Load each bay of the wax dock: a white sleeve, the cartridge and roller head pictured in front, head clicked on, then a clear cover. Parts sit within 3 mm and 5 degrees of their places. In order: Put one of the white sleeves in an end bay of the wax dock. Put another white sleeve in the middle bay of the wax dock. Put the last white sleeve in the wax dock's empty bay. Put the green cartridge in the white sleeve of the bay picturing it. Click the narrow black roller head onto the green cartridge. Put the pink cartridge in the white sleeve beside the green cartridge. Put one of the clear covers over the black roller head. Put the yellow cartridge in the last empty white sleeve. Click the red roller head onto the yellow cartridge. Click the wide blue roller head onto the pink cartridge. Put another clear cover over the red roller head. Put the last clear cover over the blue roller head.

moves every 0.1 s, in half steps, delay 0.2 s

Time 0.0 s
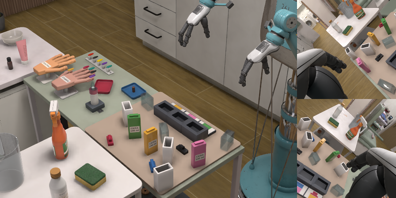C535 R538733684500600500416500446096t515488623i521606624m504606625e552711765 L586738622500600500584500554096t515512623i521394624m504394625e652745632

hold
B502496502
B507486507
B513473513
B519461518
B523452521
B525448523
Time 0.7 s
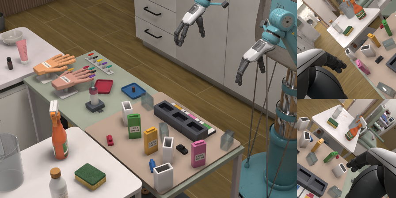C535 R531733685500600500417500444096t515488623i521606624m504606625e545711767 L581738624500600500583500556096t515512623i521394624m504394625e648745636

B524450524
B522455522
B518463518
B513474512
B506487506
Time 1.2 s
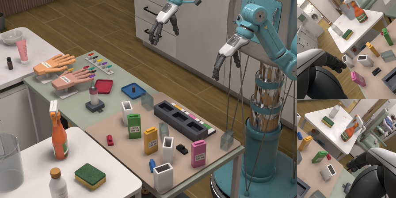C535 R506733690500600500422500437096t515488623i521606624m504606625e515711772 L561738633500600500578500563096t515512623i521394624m504394625e628745650

hold
hold
hold
hold
hold
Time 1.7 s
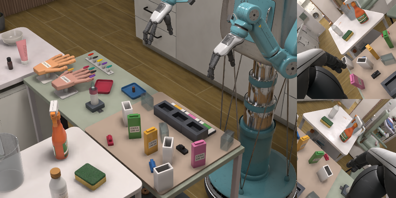C535 R503733690500600500423500436096t515488623i521606624m504606625e506711773 L558738635500600500577500564096t515512623i521394624m504394625e622745654

hold
hold
hold
hold
R487498489500504500500t500504501i500497501m500496500 L485498490500506500500t500497501i500503501m500504500e494494477
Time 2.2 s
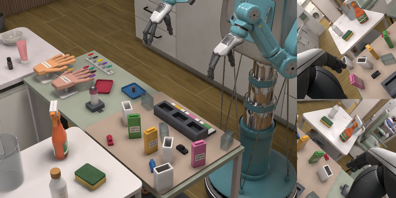C535 R502733690500600500423500436096t515488623i521606624m504606625e506711773 L558738635500600500577500564096t515512623i521394624m504394625e622745654

R472498477500508500500t500509501i500491501m500491500 L468494479500512500500t500491501i500509501m500509500e487484452
R454496461500514500500t500511501i500489501m500488500 L448492462500520500500t500488501i500511501m500512500e481472432
R441494450500520500500t500513500i500488500m500488500 L434490455500528500500t500488500i500512500m500512500e478462419
R431494443500526500500t500512500i500489500m500488500 L430488453500532500500t500489500i500511500m500512500e481456414
R428494438500530500500t500512500i500489500m500488500 L432486453500536502500t500488500i500511500m500512500e482450416
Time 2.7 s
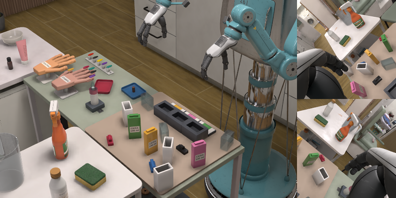C535 R495732684500600500419500442082t515498624i521595626m504596625e505711768 L550737629500600500583500555081t515501625i521405626m504405625e620742645

R426492438500530502500t500506500i500490500m500489500 L432486455502536502500t500493500i500505500m500507500e486444420
R428492438500530502500t500505500i500496500m500495500 L434488457502536502500t500492500i500503500m500501500e485440426
R431492443500528502500t500504500i500496500m500497500 L434488457500536502500t500499500m500502500e480438440
R437492447500524502500i500498500 L434490455500536502500t500497500i500505500m500504500e472442459
R452494461498516502500t500505500i500495500m500497500 L432488455500536502500t500493499i500505499e465436464
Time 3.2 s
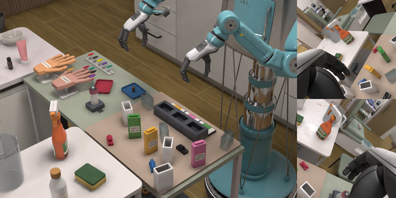C535 R476731668501600501406501465055t515512624i521581626m504581625e504708748 L532734618501600500596499527056t515487625i521417626m504416625e615728624

R468498475498510502500t500501500i500499500m500499500 L432488455500536502500t501481497i500512498m500506498e458432474
R483498486 L430488453500534502500t500499500i500501500m500501500e449428489
L432488457500532502500t499506501
R500500500i500501500 L445490466500524502500t499509501
L462494478500516502500
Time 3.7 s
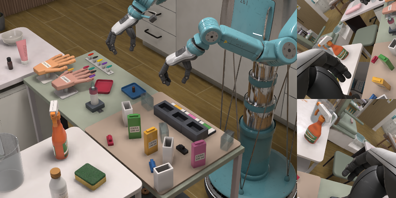C535 R467729661500600500403500476049t515515624i521578626m504579625e505704736 L514731605500600500600500496040t516479624i521424625m504422625e604711616

L481498490i500499500
L494500497498502500500
hold
hold
hold
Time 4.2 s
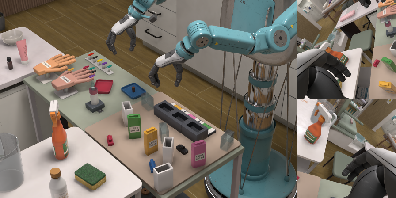C535 R467729661500600500403500476050t515515624i521579626m504579625e505704736 L508730601500600500599500486049t515485624i521421625m504421625e596700618

R500502500 L500504500
R500510500e502518496 L500510498e498512500
R500520500e505534492 L500520498e498524500
R500532500e505546490 L498530500e496538498
R498538500e503554492 L498538500e496546498
R500548500e503560492 L500548500e498554498
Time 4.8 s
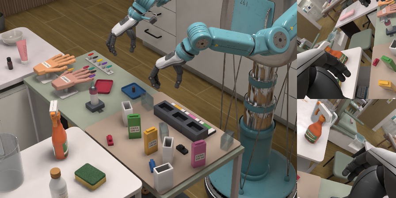C535 R467732661500600500403500476050t515515624i521579626m504579625e506707735 L508732601500600500599500486049t515485624i521421625m504421625e596703618

R500556498e505562492 L500556500e500556498
R500548498e503554494 L500548500e498552496
R500540500e499550494 L500540500e499548494
R500538502e499550494 L500538500e497548494
R500544500502500498500e499552494 L500544500e497550494
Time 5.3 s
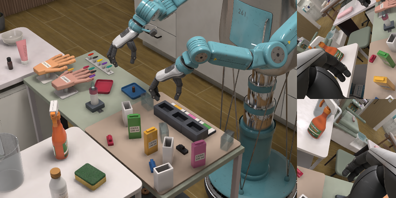C535 R467744661500600500403500475050t515515624i521579626m504579625e507722734 L508744601500600500599500486049t515485624i521421625m504421625e596716617

R498542500e497550494 L500542500e497550494
R498542500500500500500e496552496 L500542498e497550494
R500540500e496552496 L500540500e497550494
R502540500e497552494 L500540500e497550492
R500542498e497552494 L500542500e497550492
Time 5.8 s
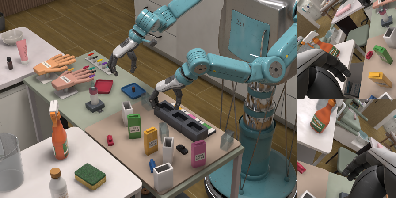C535 R467755661501600501403501476050t515515624i521579626m504579625e506736732 L507755601500600500599500486049t515485624i521421625m504421625e595729615

R500542498e497552494 L500542500e497550492
R500542500e497552494 L500542500e497550494
R500540502e497552494 L500540500e497550494
R500542500e497552494 L500542500e497550492
R500540500e495552493 L500540500e495550491
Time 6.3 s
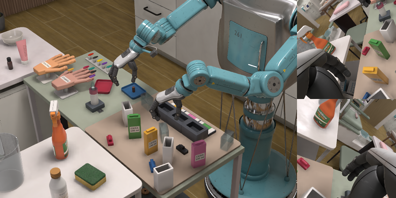C535 R467766661501600500403501476050t515515624i521579626m504579625e505749731 L507766601500600500599500486049t515485624i521421625m504421625e595743613

R500542500e497554494 L500542500e495552491
R500540500e497554492 L500540500e495550491
R500540500e497552492 L500540500e497550490
R500538500e497552492 L500538500e495550489
R500540500e497554492 L500540500e495550489
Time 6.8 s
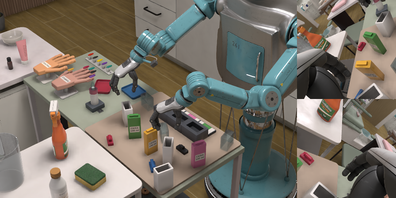C535 R467777661501600500403501476050t515515624i521579626m504579625e505764729 L507777601500600500599500486049t515485624i521421625m504421625e594757611

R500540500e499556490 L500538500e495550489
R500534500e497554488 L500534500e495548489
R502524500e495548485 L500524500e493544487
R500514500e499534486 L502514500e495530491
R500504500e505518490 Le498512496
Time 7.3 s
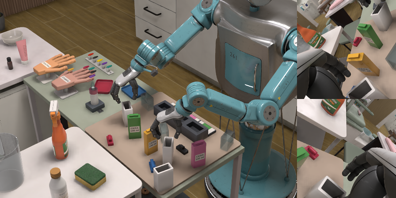C535 R467787661501600500403501475050t515515624i521579626m504579625e504778727 L507787601500600500599500486049t515485624i521421625m504421625e593770609

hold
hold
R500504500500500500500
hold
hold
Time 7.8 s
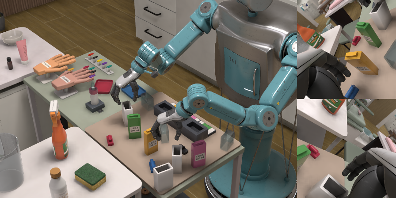C535 R467788661500600500403500475050t515515624i521579626m504579625e504782725 L508788601500600500599500486049t515485624i521421625m504421625e593774607

L512498485500498500500e514496485
L524496466500494500500
L534492447500492500500
L538494444500490500500
L529502457500490500500
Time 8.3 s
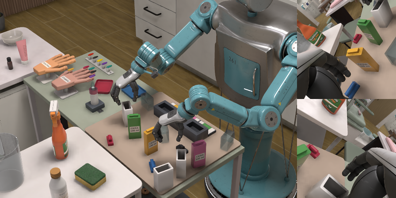C535 R467789661500600500403500475050t515515624i521579626m504579625e504782725 L510788598500600500599500488049t515485624i521421625m504421625e595774605

L517512476
hold
hold
L500500500
hold
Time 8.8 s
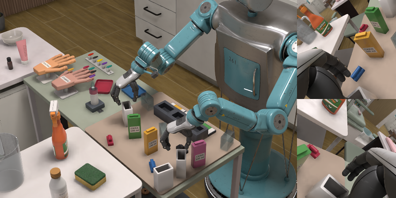C535 R467789661500600500403500475050t515515624i521579626m504579625e504782725 L516789589500600500600500494049t515485624i521421625m504421625e600774602

hold
L510494485
L517490472502498500500
L517498472
L510508483
L505508492
hold
